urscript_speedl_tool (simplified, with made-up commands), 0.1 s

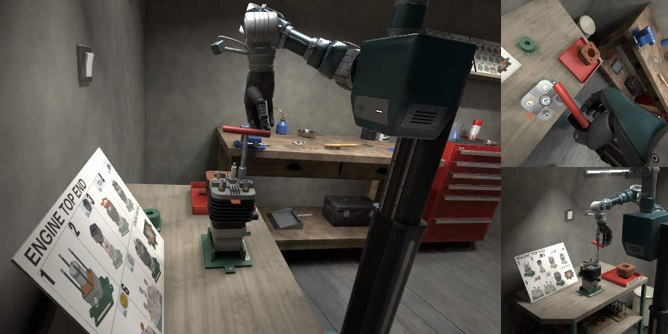R 40 118 710, 31 86 -40, -18 47 87, 39, tips 15 20 125, 21 73 126, 4 74 125, -13 74 121, -28 76 109. Base. Camera 1265, 4 30 95, 99 -12 0

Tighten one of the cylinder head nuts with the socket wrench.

speedl(in_tool([0.001, -0.008, 0.000, 0.00, 0.00, 0.00]), a=5)
rq_move(153)
set_thumb([0.000, 0.000, 0.000])
set_index([0.000, 0.000, 0.000])
set_middle([0.000, 0.000, 0.000])
set_ring([0.000, 0.000, 0.000])
set_little([0.000, 0.000, 0.000])
set_base([0.000, 0.000, 0.00])
